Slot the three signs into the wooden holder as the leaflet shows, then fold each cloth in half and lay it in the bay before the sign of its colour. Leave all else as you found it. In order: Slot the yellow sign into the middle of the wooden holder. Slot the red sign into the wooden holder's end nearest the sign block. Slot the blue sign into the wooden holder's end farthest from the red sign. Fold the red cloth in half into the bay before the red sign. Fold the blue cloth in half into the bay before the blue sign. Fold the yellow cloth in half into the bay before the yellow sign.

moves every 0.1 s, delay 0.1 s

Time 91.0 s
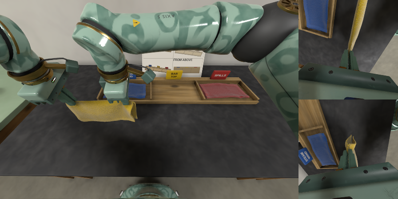C549 R484569312500599517502517401004e554515302 L436570309499599516502516401004e372529263 E500549

R548499532506501500500 L549499532506501500500
R549499533506501499500 L550499533506500500500
R549500532506500499500 L550499533507500499500
R549499532506500500500e543504492 L550499533507501499500
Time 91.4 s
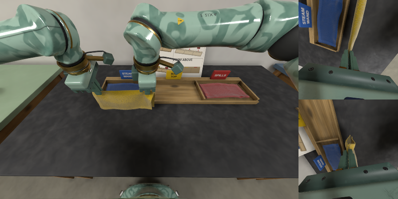C549 R504569325500597524501524403004e572514302 L455570322499597523502523403004e386526282 E500549

R549499533507501500500e542505490 L550498533507501499500
R549499532506501500500e539504488 L550498533507501499500
R549499532506501500500e538505486 L550499533507501499500
R548499533506500500500e535508486 L550499533507501500500
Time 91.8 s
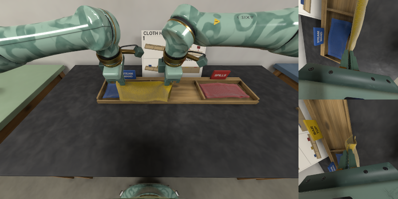C549 R525568338500595531501531405004e590515298 L476570336500595531501531405004e405525296 E500549

R548499533507500499500 L550497533507500500500
R548499532506501499500 L549498532507500499500
R548499532507501500500 L549498533507501499500
R547500534507501500500 L548499535508501499500
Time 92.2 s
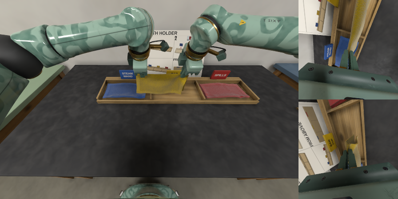C549 R545568352500592539500539408004e603518292 L497569350500592539501539408004e426527304 E500549

R545501535508501500500 L547500537509501500500
R537503538510500500500 L538503540510500500500
R528507541512500500500 L528506542512500499500
R514512543514500500500 L515511543515501499500
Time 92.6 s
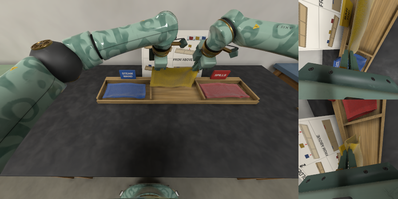C549 R563570367501587550500550413004e611523287 L514570365499587549500549413004e448530306 E500549

R504515540515501501500 L505514541516501500500
R498519524511500501500 L500520525512500500500
R498523505507500500500 L499523506507500500500
R498524488503500500500 L499525489e489511502
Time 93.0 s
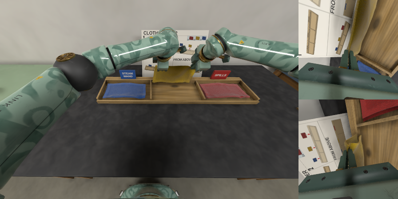C549 R566577380501578563500563422004e610530289 L517578378500578563500563422004e456537305 E500549

R498524478500500500500 L499525480500500500500
R499524474498500500500 L499524475498500500500
R499524472497500500500 L499524473497500500500
R500523472 L499524473497500500500
